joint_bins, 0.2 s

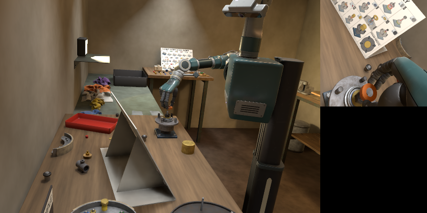R joints 83 98 -91 129 108 -51 -38, 356 -261 159, 1 1 -100, 50 87 2, 28, tips 16 26 124, 23 69 125, 6 68 125, -10 43 56, -22 41 51. Torso joints 742. Base. Camera 212 1047 555, 14 -95 -29, -98 -17 8

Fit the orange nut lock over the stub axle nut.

130 128 126 128 128 128 128 34 127 128 127 128 128 128 128 128 128 128 128 128 128 128 128 128 128 128 128
